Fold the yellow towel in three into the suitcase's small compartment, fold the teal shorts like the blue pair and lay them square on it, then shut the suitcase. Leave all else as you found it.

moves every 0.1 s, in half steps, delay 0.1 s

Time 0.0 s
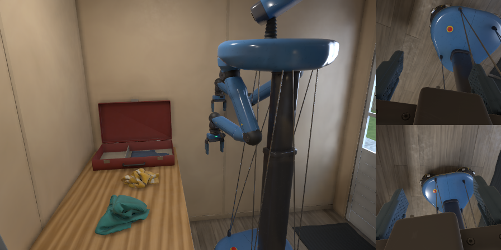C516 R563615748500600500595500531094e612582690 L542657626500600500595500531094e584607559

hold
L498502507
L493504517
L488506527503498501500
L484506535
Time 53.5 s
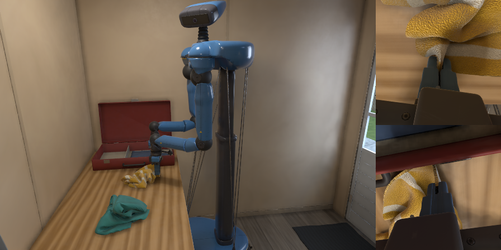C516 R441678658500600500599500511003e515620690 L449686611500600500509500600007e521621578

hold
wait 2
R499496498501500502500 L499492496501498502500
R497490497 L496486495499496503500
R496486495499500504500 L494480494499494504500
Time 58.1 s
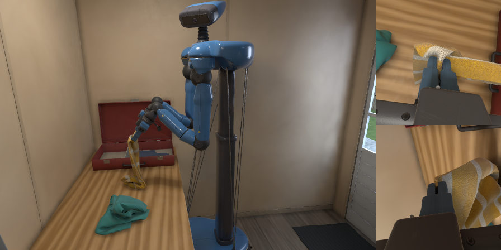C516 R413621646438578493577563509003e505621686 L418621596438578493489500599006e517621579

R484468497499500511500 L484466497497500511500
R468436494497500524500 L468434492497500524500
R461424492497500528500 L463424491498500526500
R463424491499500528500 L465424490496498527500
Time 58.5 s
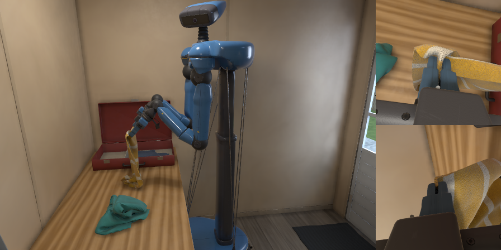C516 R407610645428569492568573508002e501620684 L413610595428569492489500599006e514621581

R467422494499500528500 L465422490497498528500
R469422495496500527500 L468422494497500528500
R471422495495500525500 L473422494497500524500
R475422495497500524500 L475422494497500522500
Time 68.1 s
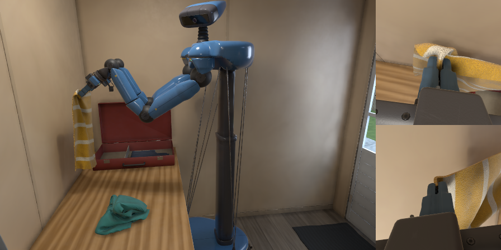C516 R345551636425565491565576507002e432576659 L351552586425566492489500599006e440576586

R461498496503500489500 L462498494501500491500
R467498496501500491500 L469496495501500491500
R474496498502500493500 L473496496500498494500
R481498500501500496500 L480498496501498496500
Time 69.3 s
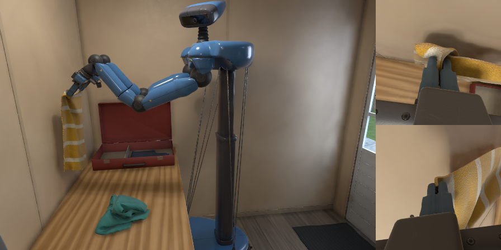C516 R333551635432573492572568508002e427565659 L339551584433573493489500599007e434566585

R513512502 L515512501
R522520503 L524520503
R531526505501502497500 L530526503499500498500
R537534505 L537532503
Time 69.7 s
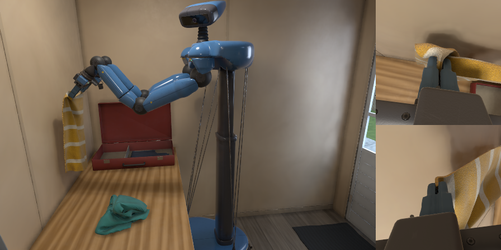C516 R337555635432573492573568508002e429571659 L343555585433573493489500599006e437571585

R542538505501500497500 L542538505
R546542506 L546542504499498498500
R548544505501500496500 L547544503501498496500
R548546505 L548544505
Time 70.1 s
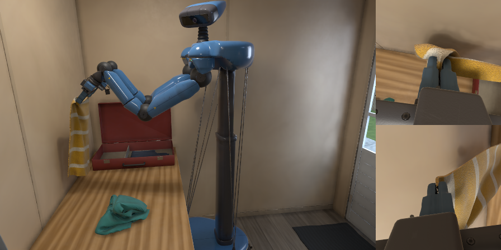C516 R346563636433574492574567508002e436581660 L352564586434575492488500599006e444582586

R548546505 L548544505499500498500
R548546505501500496500 L547544503499500496500
R546544506 L546544504
R546544506501502497500 L546544506501500497500
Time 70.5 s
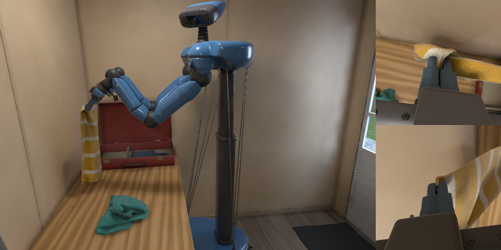C516 R357574638435576492575565508002e444592662 L363574587435576492488500599006e452592586

R546544506501502497500 L548544505501500497500
R546544506501500496500 L548544505499500496500
R548546505 L548544505
R548546505501500497500 L546544504501500497500
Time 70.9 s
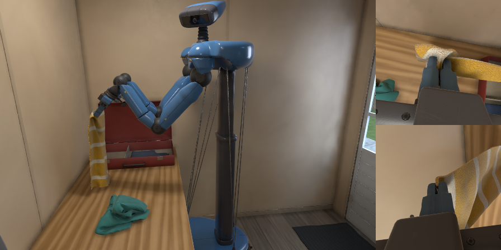C516 R367584639436577492576564508002e454601664 L373584588437577493489500599006e462601586

R546544506501500496500 L546544504
R546544506 L546544506501500497500
R546544506501500497500 L548544505499498496500
R546544506501500497500 L548544505499498496500
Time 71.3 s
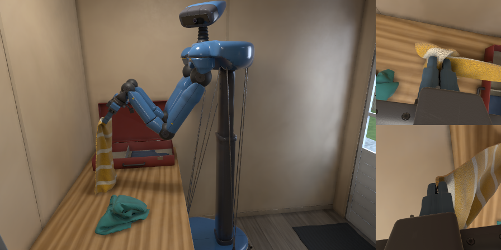C516 R378594640438578492578563508002e464608667 L383594589438578493489500599006e474609586

R546544506501500496500 L546544504
R548546505501502496500 L546544504501500496500
R548546505501502496500 L548544505
R546546506503500495500 L548544505501500496500
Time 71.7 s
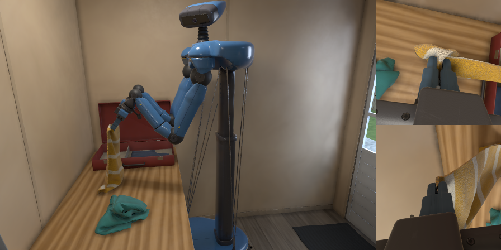C516 R388604641440579493579561508002e476614671 L394604591440580493488500599006e486615585

R542540505501500496500 L544542505501500496500
R526524502 L526526502
R509508501
hold
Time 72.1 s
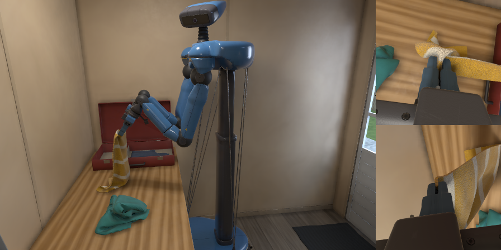C516 R395611642441581493580559508002e483617674 L402611591442581493488500599006e494617584

hold
hold
hold
hold
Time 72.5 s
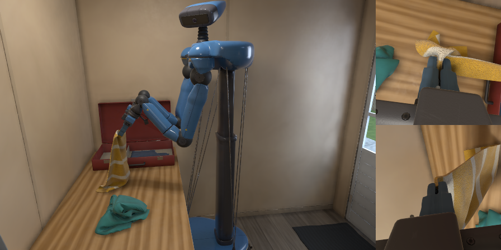C516 R395611642441581493580559508002e482617674 L401612591442581493489500599006e494617584

R522518503501500497500 L522518503499500498500
R542540505503500495500 L542538505501500496500
R548546505501500496500 L550546505501500496500
R548542505501500496500 L550544505501500496500
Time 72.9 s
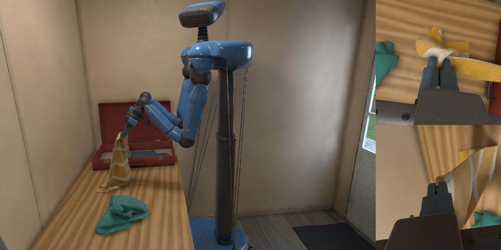C516 R401617642443582493582557509002e490619678 L407617592444582494489500599006e503619583

R550544505501500496500 L548544505501500496500
R546546506501500496500 L546544504501500496500
R544546507500500494500 L546546504501500496500
R546546506500500494500 L546546506501500496500
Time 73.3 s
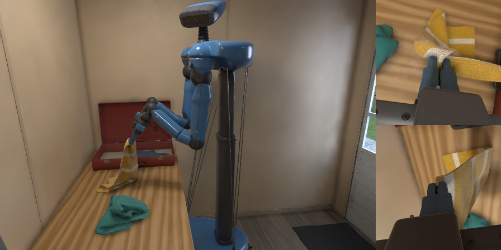C516 R411627644446584493583555509002e502621684 L417627593446584494489500599006e516621580

R548546505501500496500 L546544506501500496500
R548544505501500496500 L548544505501500496500
R546544506501500496500 L547544503500500494500
R546544506502500493500 L547544503
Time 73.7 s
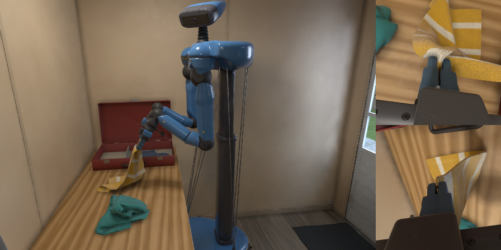C516 R422637645449586494585552509002e513620691 L428638594449586495489500599006e528620576

R547546503 L546546506501500496500
R546546504500500494500 L546546506500500494500
R546546506501500491500 L548546505499498492500
R548546505501500489500 L548546505501500491500
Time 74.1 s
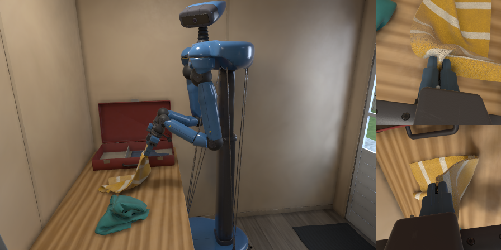C516 R432648646453588494587548510002e520619698 L438648596453588494489500599006e539618571

R548546505501500489500 L548544505501500489500
R548546505501500489500 L548544505501500489500
R549546507501500489500 L548546505503500489500
R548544505501500489500 L548546505503500489500
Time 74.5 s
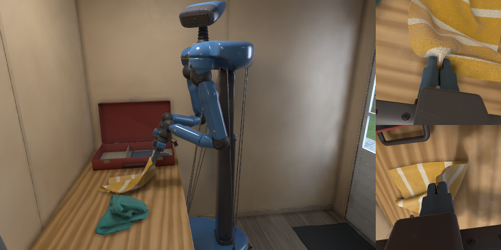C516 R443658647460591495591541510002e525617705 L449658597460592495488500599006e545616567

R548542505503500489500 L547544503501500491500
R546542504503500489500 L546540504501500491500
R539536504501500491500 L539536504501500491500
R531530505500500494500 L531528505502500493500
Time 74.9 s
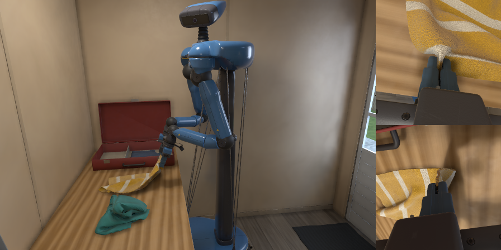C516 R453668648467594496594533510002e527615710 L459668598467594496488500599006e549613562

R522522503500500494500 L524522503500500494500
R518514503 L517514501
R509506501 L509506501
R503502501 L503502501
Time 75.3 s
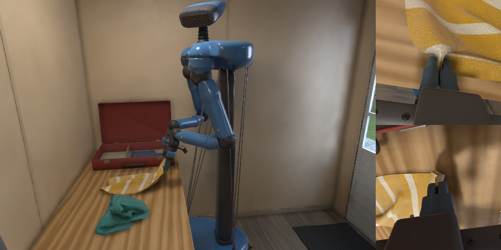C516 R458672649470595496595530510002e527614712 L464672598470595496488500599006e550612560

hold
hold
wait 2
R506506498501500496500 L504504499501500497500
R511512496500500494500 L510512497500502494500
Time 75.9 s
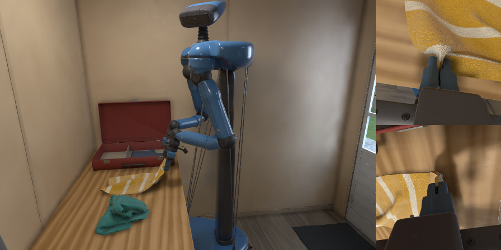C516 R458672649470595496595530510002e527614712 L464672599470595496489500599006e550612560

R520520496501500491500 L515520495499502492500
R526526496503500489500 L519526494501502491500
R530530494501500489500 L523530493501504489500
R532532494501500489500 L525530494500504487500
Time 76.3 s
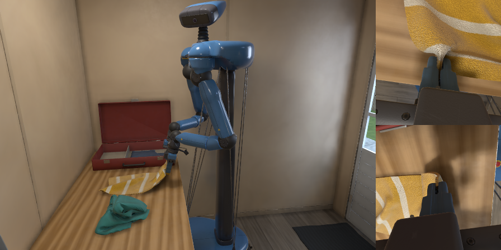C516 R463677648477597497597523511002e526615712 L468677598477597498490500600006e552612561

R532532496502500487500 L525530494501504489500
R532532496502498487500 L525532494503504489500
R532532494500500487500 L525532492502504487500
R532532494500500487500 L525530492500504487500
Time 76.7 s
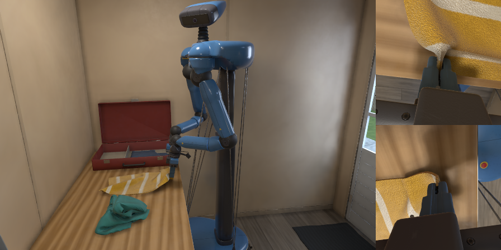C516 R470685647486599498598515511002e524615712 L474685596486599499494500600006e553612563

R532532494502500487500 L523530494501504489500
R532530494502500487500 L523530494501504489500
R530530494502500487500 L523530493500504487500
R526528496501500489500 L523528493501504489500
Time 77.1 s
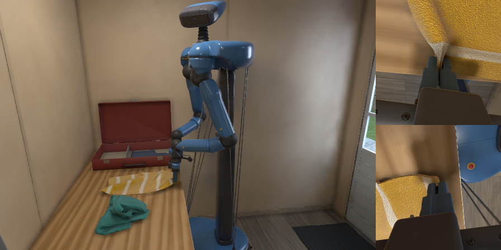C516 R477692645495600499599505511002e521616711 L479692595495600500497500600006e553612564

R522520497501500491500 L517520494499502492500
R516512497 L511514496500502494500
R508506498501500496500 L506506498
hold
